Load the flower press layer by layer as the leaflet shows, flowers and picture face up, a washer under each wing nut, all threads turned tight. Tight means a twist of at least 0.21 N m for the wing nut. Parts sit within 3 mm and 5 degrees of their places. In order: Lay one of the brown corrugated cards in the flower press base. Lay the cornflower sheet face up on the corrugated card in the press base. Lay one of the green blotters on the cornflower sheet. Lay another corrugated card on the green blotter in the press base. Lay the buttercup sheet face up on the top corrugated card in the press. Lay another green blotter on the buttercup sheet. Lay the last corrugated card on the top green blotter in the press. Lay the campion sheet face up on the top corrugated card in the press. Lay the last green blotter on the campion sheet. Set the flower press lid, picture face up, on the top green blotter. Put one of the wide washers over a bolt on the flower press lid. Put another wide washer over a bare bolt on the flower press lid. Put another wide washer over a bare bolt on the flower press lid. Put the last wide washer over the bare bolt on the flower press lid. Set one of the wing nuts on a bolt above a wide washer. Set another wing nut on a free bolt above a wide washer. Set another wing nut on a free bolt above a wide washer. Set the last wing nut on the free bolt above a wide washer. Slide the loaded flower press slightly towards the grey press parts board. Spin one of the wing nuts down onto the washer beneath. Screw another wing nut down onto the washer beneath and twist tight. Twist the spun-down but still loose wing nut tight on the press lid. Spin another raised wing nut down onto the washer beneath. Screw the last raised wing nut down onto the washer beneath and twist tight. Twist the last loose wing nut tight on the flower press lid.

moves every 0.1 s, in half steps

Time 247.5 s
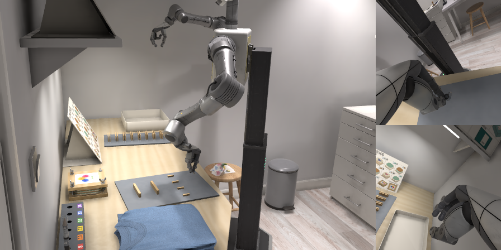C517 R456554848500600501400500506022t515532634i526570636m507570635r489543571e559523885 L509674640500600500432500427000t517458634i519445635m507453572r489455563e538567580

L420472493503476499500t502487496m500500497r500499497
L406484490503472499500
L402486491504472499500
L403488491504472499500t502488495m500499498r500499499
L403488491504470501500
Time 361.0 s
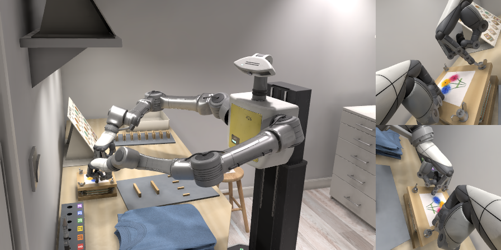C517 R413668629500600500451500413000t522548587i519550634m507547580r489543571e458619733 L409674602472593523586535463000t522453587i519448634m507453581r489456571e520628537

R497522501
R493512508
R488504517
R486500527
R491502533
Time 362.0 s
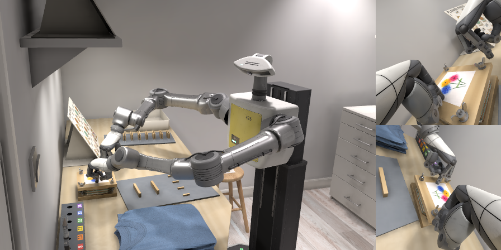C517 R417671640500600500450500413000t522547587i519550634m507547580r489543571e465617744 L409674602472593523586535463000t522453587i519449634m507453581r489456571e520628537

R535500432i500501500
R495502437i500501500
R460500464i500501500
R453502488i500501500
R460502500
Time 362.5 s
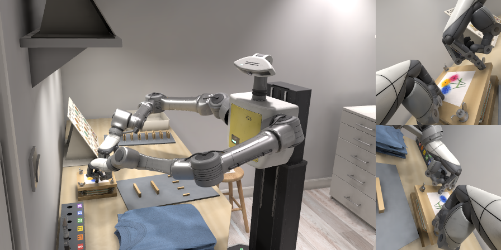C517 R416671629500600500451500413000t522547587i519549633m507547580r489543571e459621734 L409674602472593523586535463000t522453587i519449634m507453581r489456571e520628537

R467502509i500501500
R472500518i499502501
R479500529 Li499497500
R490502535i499503501
R504502536i499503501e515486529 Li499496501
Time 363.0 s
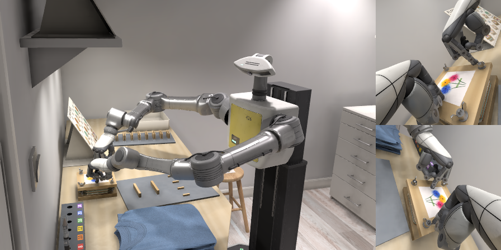C517 R411671633500600500451500413000t522547587i519551634m507547580r489543571e460620736 L409674602472593523586535463000t522453587i519449634m507453581r489456571e520629537

R521502531e515482529
R539502533
R551502522i500497499
R552500474 Li499494502
R536500430i500498499 Li499493502
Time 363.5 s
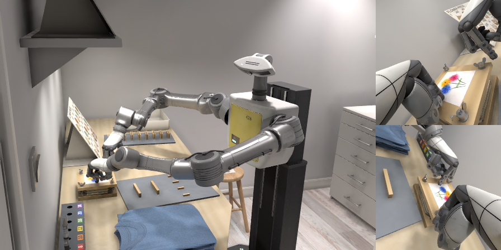C517 R421671638500600500450500413000t522548587i518553635m507547580r489543571e464617743 L409674602472593522586535463000t522453587i519449634m507453581r489456571e520628537

R493504436
R460502464i500499500 Li499494501
R453502490i500498500 Li498492502
R460500500i500499500
R467502509 Li498491502
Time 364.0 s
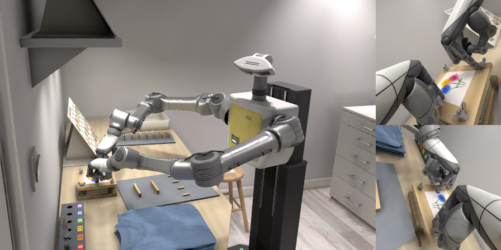C517 R415671629501600500451501413000t523548587i519551634m507547580r489543571e459621733 L409674602472593523586535463000t522453587i519449634m507453581r489456571e520628537

R472500518 Li498490502
R479500529i500502501 Li498490502
R490502535 Li498489502
R505504534
R521504531 Li498488503
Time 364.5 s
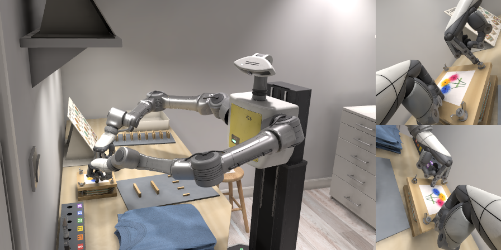C517 R412671636500600500451500413000t523548587i519554635m507547580r489543571e461619738 L409674602472593523586535463000t522453587i519448634m507453581r489456571e520628537

R537502532i500498499
R550502522i500497499 Li498487503
R550502473
R534502434
R494502439i500502501e471518449
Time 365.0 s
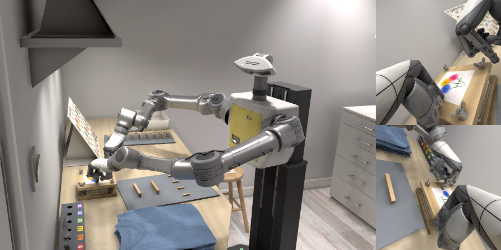C517 R423671634500600500451500413000t522548587i519550634m507547580r489543571e462620739 L409674602472593523586535463000t522453587i518447635m507453581r489456571e520629537

R460502464e478504460 Li497487503
R452502487
R460502500
R467502509 Li498488502
R472500518
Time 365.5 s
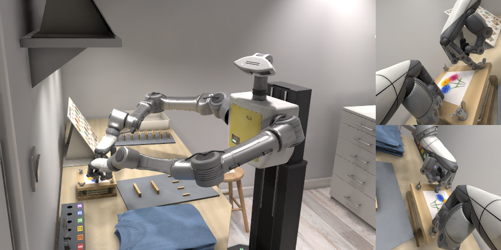C517 R413672630501600500451500413000t523548587i519551634m507547580r489543571e459621733 L409674602472593523586535463000t522453587i518446635m507453581r489456571e520628537

R479502529 Li498489502
R490502535i499500500 Li498487502
R504502536
R520504533i500497499 Li497486503
R537504534i500495499
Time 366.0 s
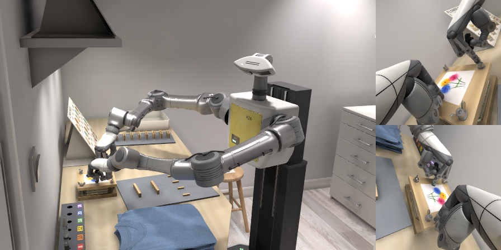C517 R413671638500600500451500413000t523548587i518555636m507547580r489543571e462618740 L409674602472593523586535463000t522453587i518447635m507453581r489456571e520628537

R550502522
R550502473i501495498
R540502434i500501500
R521504448i500502501
R504502482i500502501
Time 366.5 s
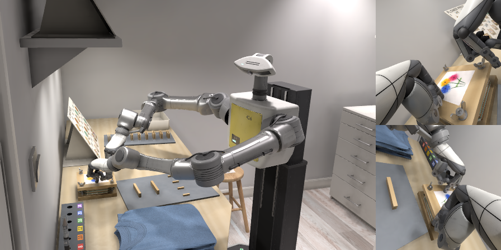C517 R424672632500600500450500413000t522547587i519549634m507547580r489543571e462621738 L409674602472593523586535463000t522453587i518447635m507453581r489456571e520628537

hold
Ri499502501
R498502499
hold
R498504499
hold
